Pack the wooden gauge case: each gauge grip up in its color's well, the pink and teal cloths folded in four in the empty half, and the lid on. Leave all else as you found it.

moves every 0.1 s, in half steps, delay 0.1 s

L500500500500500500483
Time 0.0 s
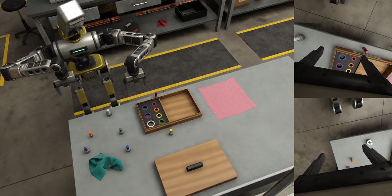C551 R367747469500600500594500534110e296703472 L462768490500600500594500535110e487729556

L506502502
L516504502500500500481
L532510507
L550518512500500500483
L568522514
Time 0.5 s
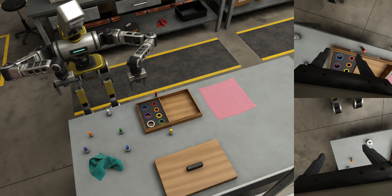C551 R367747469500600500594500534110e296703472 L466769491500600500594500535077e488730558

L580526514500500500483
L584532517
L581536519500500500497
L566544514
L544554509
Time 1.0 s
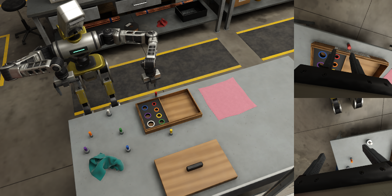C551 R367747470500600500594500534110e296703472 L489778496500600500594501535040e490732567

L524550505
L508536502
L500518500
hold
hold
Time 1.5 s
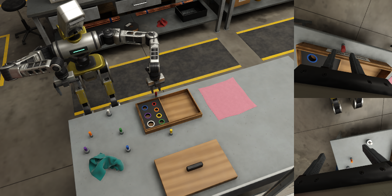C551 R367747469500600500594500534110e296703472 L493788497500600500594500535040e490735569

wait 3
L498500498
hold
hold
L500500500500500500496
L500504500
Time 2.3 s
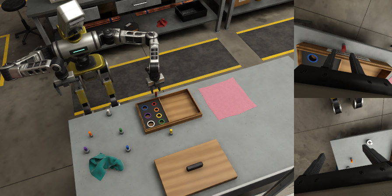C551 R367747469500600500594500534110e296703472 L493788496500600500594500535040e490735569

L500508502502500500496
L502514502
L502520502500500500496
L500526502
L500530502
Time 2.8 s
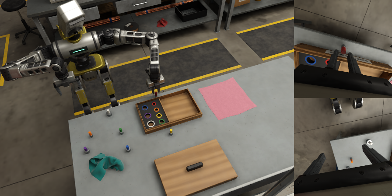C551 R367747469500600500594500534110e296703472 L493792497500600500594500534028e490736569

L502528502
L502524502
L500516502
L500510502
hold
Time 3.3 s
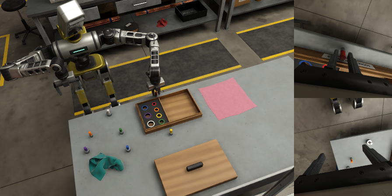C551 R367747469500600500594500534110e296703472 L493798497500600500594500534028e490738569

hold
L500500500500500500472
hold
hold
hold
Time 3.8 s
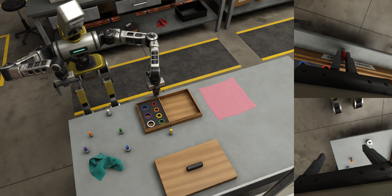C551 R367747469500600500594500534110e296703472 L493798497500600500594500535014e490738569

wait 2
L500492500
L500480500
L500462498
L498446498
L498434494
L497434484e499478478
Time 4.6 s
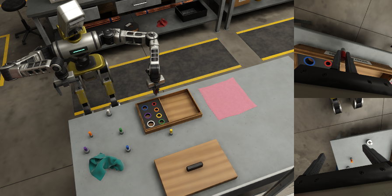C551 R367747469500600500594500534110e296703472 L493791497500600500594500535014e490736569

L491454458e495480454
L488482436e488492434
L486498426
L486508428
L490530452
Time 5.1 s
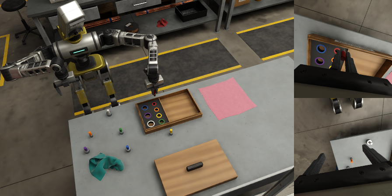C551 R367747469500600500594500534110e296704472 L490781485499600501594500535014e487733556

L495546478
L500540494
L500524498
L500512500
hold
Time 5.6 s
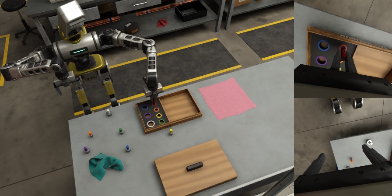C551 R367747470500600500594500534110e296704472 L489789478500600500594500535014e485736549

hold
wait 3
L500502500
L500504502
L500508502
L500510500
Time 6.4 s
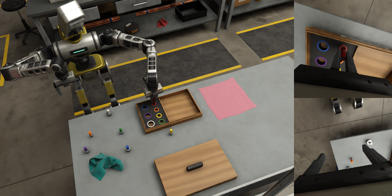C551 R367747469500600500594500534110e296704472 L489790478500600500594500535014e485737550

L500510500
L498510500
L500512500
L500512500
L500510500
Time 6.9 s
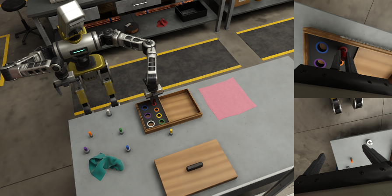C551 R367747469500600500594500534110e296704472 L489793478500600500594500535014e485738550

L500510500
L500512500
L500512500
L500510500
L500510500
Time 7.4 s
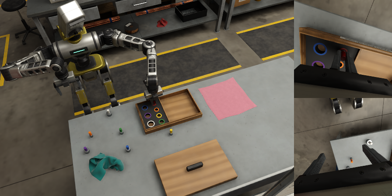C551 R367747469500600500594500534110e296704472 L489796478500600500594500535014e485739550

L500500500
hold
hold
hold
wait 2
R490502496 L500500500500500500516
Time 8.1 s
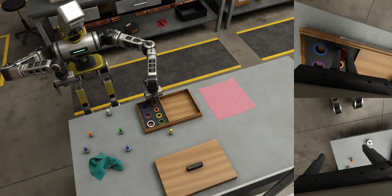C551 R367747469500600500594500534110e296704472 L489796478500600500594500535014e485739550

R474504491
R451508482
R433510474
R417514467 L500492500
R409514465 L500482500
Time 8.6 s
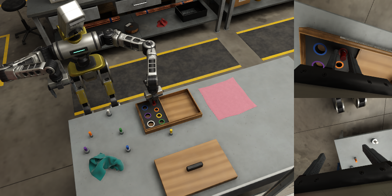C551 R357748466500600500594500534110e286707473 L489796478500600500594500535030e485739550

R405514465e423524534 L500466500
R407514465 L502454502
R407514465 L516448508500492498500
R407516465 L534452515500484498505
R415514467 L541464517500480500500
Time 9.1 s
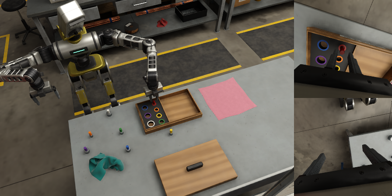C551 R331752456500600500594500535110e266715482 L490787479500600500593500537030e485735551

R425512472 L541476517500482500505
R447508478 L534486515500486500500
R468504487 L520492509500492500500
R486502494 L510496502500496500500
hold
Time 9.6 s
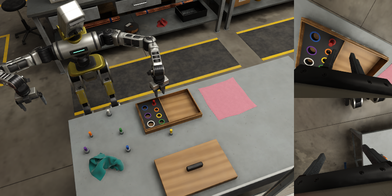C551 R314755449500600500594500535110e257721489 L500780483500600500587500550040e486733553

L500500500
hold
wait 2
L500502500
hold
hold
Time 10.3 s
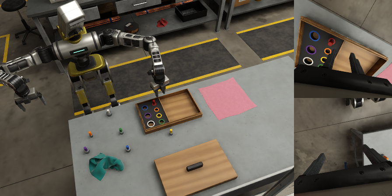C551 R313755449500600500594500534110e257721490 L500780483500600500587500550040e486733553

hold
B504500499
B517500498
B531500496
B539500495
R500502498 B537500495
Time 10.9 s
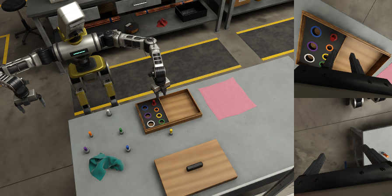C551 R315755443500600500594500534110e259721484 L502780476500600500587500550040e489733546

B525500497
hold
hold
B499500500
B502500499
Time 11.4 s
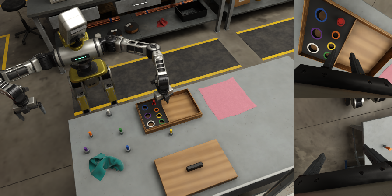C551 R317755433500600500594500533110e262721474 L505780464500600500587500549040e492733534

B504500499
B504500499
B505500499
B506500499
B507500499
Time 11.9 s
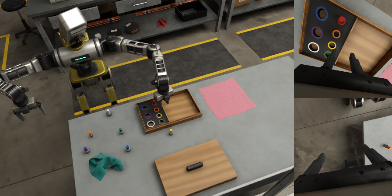C551 R318755432500600500595500533110e262721473 L505780462500600500588500548040e493733532

B508500499
B508500499
B509500499
B509500499
B510500499
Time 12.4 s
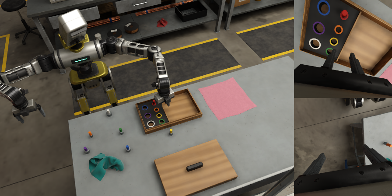C551 R319755428500600500595500532110e263721469 L506780457500600500588500548040e494733528

B510500499
B510500499
B510500498
B510500498
B511500499
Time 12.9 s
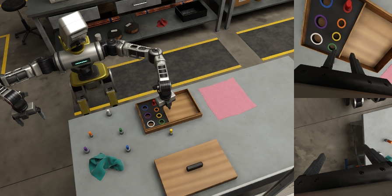C551 R320755423500600500595500532110e265721465 L507780451500600500588500548040e496733522

B511500499
B510500498
B510500498
B510500499
B510500499
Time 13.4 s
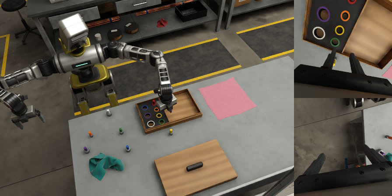C551 R321755418500600500595500531110e266721460 L509780445500600500588500547040e497733516

B509500499
B509500499
B508500499
B507500499
B507500499
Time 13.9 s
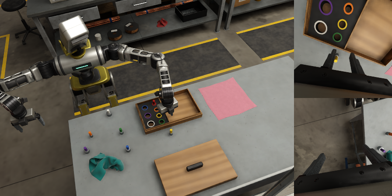C551 R322755413500600500595500531110e267721455 L510780439500600500588500547040e499733510

B506500499
B505500499
B504500499
B504500500
hold
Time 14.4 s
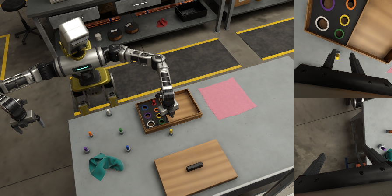C551 R322755410500600500595500530110e268721453 L511780436500600500589500546040e500733507

B502500500
hold
hold
hold
hold
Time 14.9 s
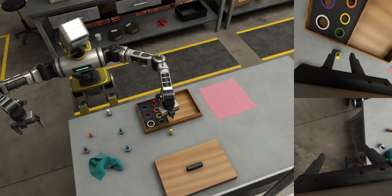C551 R323755409500600500595500531110e268721452 L511780435500600500589500546040e500733506

hold
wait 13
L502502494500498500497
L502506488500494500500
L505512478500488500500
L509518468500482500496
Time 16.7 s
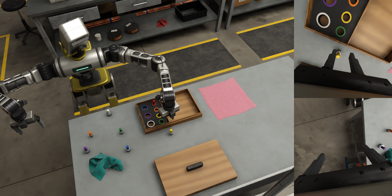C551 R323755409500600500595500531110e268721452 L511781433500600500587500549037e500733505

L511524460500478500500
L511530458500476500500
L509540468500482500500
L505548482
L502546492
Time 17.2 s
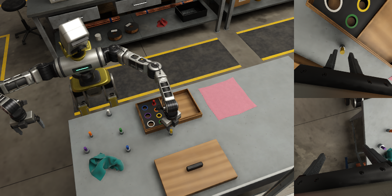C551 R323755409500600500595500531110e268721452 L514790424500600500577500564033e493735493

L502542498498500500497
L500530500
L500518500
hold
hold
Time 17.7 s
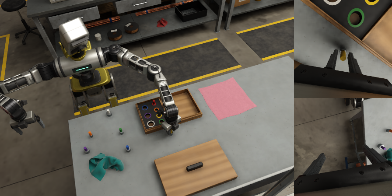C551 R323755409500600500595500531110e268721452 L514798423500600500577501564030e492740492

L500500500500500500470
hold
hold
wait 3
L500494500
L500486500
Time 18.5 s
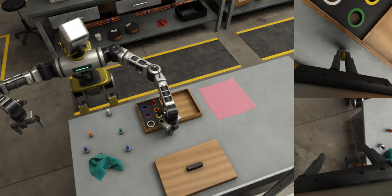C551 R323755409500600500595500531110e268721452 L514798423500600500577501564014e492740492

L500470500
L500456500
L500440502502498498500
L496432508
L483440529500500500500
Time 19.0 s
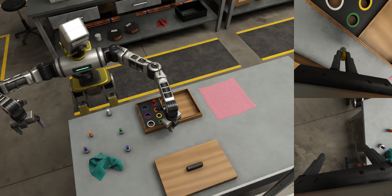C551 R323755409500600500595500531110e268721452 L514787424500600500576499565014e493736492

L468456553
L460476571
L456492577
L454500579
L456504577
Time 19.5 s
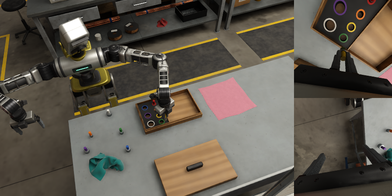C551 R323755409500600500595500531110e268721452 L505779440501600500576500565014e501733509

L462518567
L468534553
L481544531
L494542512
L500532502
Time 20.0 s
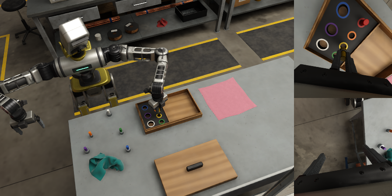C551 R323755409500600500595500531110e268721452 L497786454500600500576500565014e505735525

L500520500
L500508500
hold
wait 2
L500502502
L500504502
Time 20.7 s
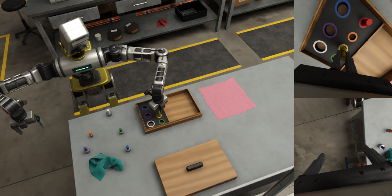C551 R323755409500600500595500531110e268721452 L497790454500600500576500565014e505736525

L500506502
L500508500
L500510500
L500512500
L500512500
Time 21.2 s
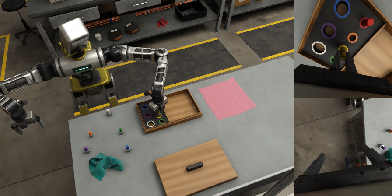C551 R323755409500600500595500531110e268721452 L497792454500600500576500565014e505737526

L500510500
L500510500
L500510500
L500510500
L500508500
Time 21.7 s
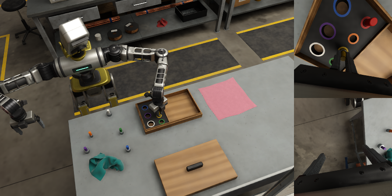C551 R323755409500600500595500531110e268721452 L497795454500600500576500565014e505737526

L500504500
hold
hold
L500502500500500500514
hold
L500500500
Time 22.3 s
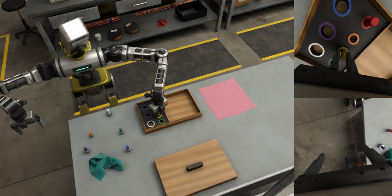C551 R323755409500600500595500531110e268721452 L497796454500600500576500565028e505738526

hold
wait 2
L500496500
L500490500
L500478500
L500464500
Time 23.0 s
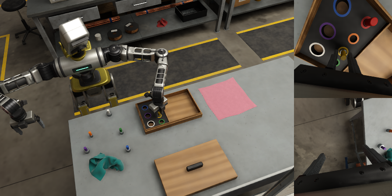C551 R323755409500600500595500531110e268721452 L497795454500600500576500565028e505738526

L494450498
L486438494
L464444485e499480476
L439466472
L419488463
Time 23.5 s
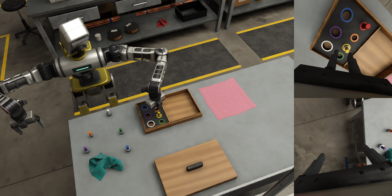C551 R323755409500600500595500531110e268721452 L491781452500600500576500565028e505734523

L413498461
L415500461500500500504
L415500461
L413500461500500502503
L413500461
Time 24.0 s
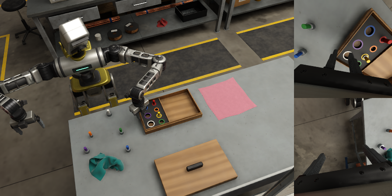C551 R323755409500600500595500531110e268721452 L467780441501600500576499565035e500734507

L415500463500500500503
L415500463
L417504463
L425512466
L443522474
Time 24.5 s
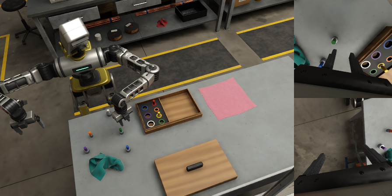C551 R323755409500600500595500531110e268721452 L444781431500600501576499565038e490735488

L465532483
L482532491500500502503
L492524498
L498514500
hold
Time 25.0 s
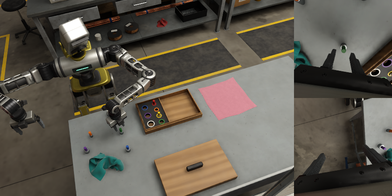C551 R323755409500600500595500531110e268721452 L437788428500600501576500565041e484739481

hold
hold
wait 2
L500504500500500500495
L500512500500500500492
L502522500
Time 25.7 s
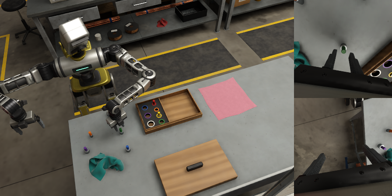C551 R323755409500600500595500531110e268721452 L437789428500600501576500565033e484739482

L502530500500500500497
L502534502
L500534502
L500524500
L500514500
